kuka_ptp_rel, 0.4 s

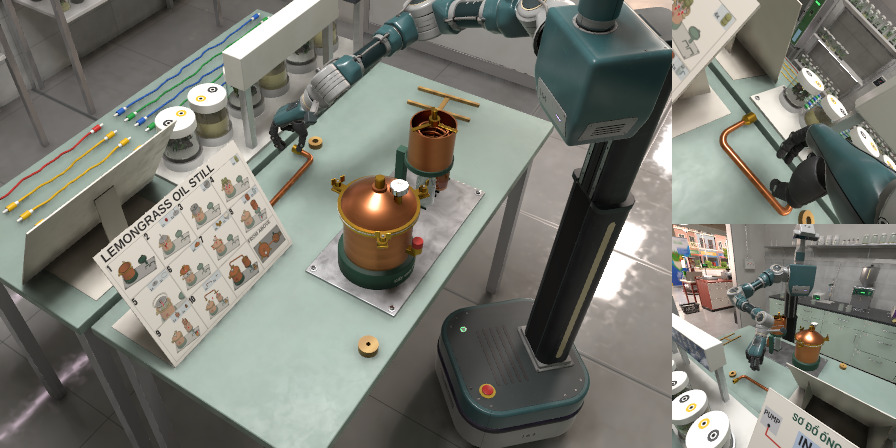R joints 51 54 -66 91 32 -67 70, 607 -303 139, 0 -1 -100, 90 -44 0, 29, tips 15 25 125, 24 69 125, 6 69 125, -10 40 66, -21 39 59. Torso joints 794. Base. Camera 738 1021 1250, -12 -68 -73, -98 19 -1

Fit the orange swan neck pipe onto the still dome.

PTP_REL {A1 -3.64, A2 -8.42, A3 -1.12, A4 -11.52, A5 -7.62, A6 -1.49, A7 12.76}
GRIP(28.6)
SET_torso({t1 1.2})
